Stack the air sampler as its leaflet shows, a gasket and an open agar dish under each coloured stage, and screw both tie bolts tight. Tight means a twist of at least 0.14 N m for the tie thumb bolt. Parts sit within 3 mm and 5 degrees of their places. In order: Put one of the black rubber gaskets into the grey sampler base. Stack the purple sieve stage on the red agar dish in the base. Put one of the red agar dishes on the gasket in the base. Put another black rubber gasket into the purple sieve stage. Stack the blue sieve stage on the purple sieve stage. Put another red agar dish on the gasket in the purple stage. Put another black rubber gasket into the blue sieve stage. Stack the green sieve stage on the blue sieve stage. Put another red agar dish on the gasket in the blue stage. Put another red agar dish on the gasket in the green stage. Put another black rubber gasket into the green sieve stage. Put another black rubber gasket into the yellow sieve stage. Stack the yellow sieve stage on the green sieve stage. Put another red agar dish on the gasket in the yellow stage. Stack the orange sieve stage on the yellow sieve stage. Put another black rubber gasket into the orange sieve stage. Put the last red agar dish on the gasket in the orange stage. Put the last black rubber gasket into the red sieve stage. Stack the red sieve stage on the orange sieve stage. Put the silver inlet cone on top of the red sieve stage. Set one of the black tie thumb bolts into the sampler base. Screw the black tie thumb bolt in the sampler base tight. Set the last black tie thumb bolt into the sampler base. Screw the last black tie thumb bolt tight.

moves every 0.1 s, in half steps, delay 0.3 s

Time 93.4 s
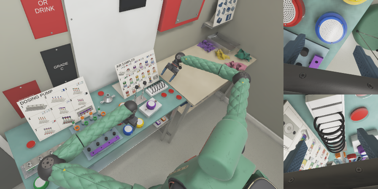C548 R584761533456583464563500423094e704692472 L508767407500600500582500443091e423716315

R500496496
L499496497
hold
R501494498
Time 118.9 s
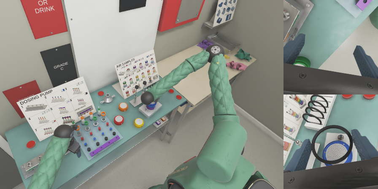C548 R553747468534563570590500457075e633645473 L430752350500600500590500457092e425707225

R503502499 L424514429
R503498499 L425520427
L427526428499498502500
L430532434
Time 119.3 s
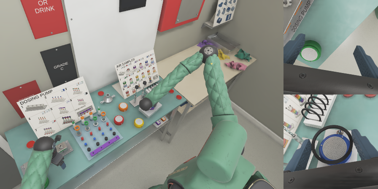C548 R552753465534557575591500459075e624647473 L413755334501600500591499458092e432706209

L439538443
L457534457
L475526474
L489510487
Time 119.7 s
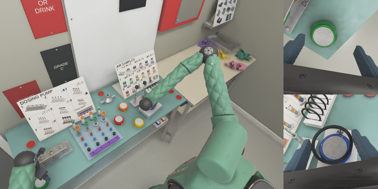C548 R552753465534557574591500459075e624647473 L395762317501600500591499458092e438706199

L500500496
hold
hold
hold
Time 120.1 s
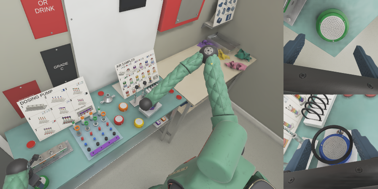C548 R552753465534557574591500459075e624647473 L389767312500600500591500458092e440706196

hold
R504498500 L504496502
R505498503 L505494503
hold
L504496500
hold
R503498499
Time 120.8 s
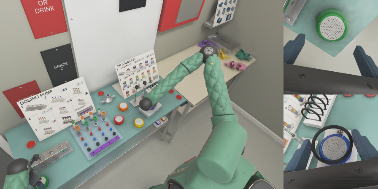C548 R552753465534557574591500459075e625647473 L390767312500600500591500458092e440706196

R503504499502500501500 L504500502
R504516500504500497500 L507514508
R504528500505500496500 L509530514
R502528501 L508548515
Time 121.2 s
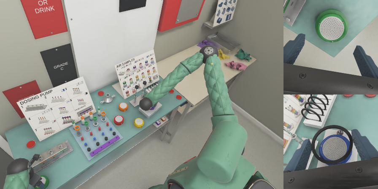C548 R552753466534557574591500459075e625647473 L390767313500600500591500458092e440706196

R502522501502500501500 L507556513
R504516500 L506552505
R505512498 L506538501
R505506498 L504524500
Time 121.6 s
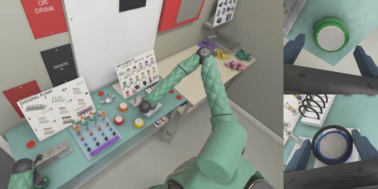C548 R552758466535555576591499459075e621651474 L391774315500600500591500458092e438707198

R503502499 L503512499
hold
hold
R503498499500500500514 L502496501502500501476
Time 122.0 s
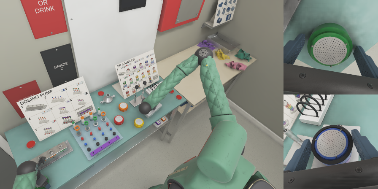C548 R553761466535555576591500459075e619653475 L391784316500600500591500458092e438709200

R504498500500500500513
L503498499500500500500
hold
hold
